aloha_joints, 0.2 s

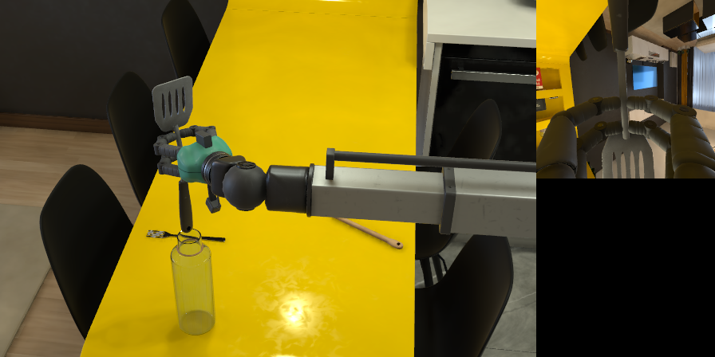R joints -46 178 181 -74 -51 -9, 869 592 446, 97 -6 -22, 7 100 3, 4, tips 18 -12 130, 18 9 130, -18 10 130, -18 -11 130. Torso joints 925. Camera -237 1197 1292, 65 -47 -60, -60 -80 -1
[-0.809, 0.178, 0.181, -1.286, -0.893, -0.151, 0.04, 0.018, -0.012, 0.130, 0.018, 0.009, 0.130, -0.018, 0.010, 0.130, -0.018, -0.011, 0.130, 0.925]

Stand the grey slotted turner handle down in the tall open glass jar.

[-0.808, 0.178, 0.181, -1.282, -0.893, -0.153, 0.00, 0.018, -0.008, 0.128, 0.018, 0.001, 0.126, -0.018, 0.002, 0.126, -0.018, -0.003, 0.126, 0.898]
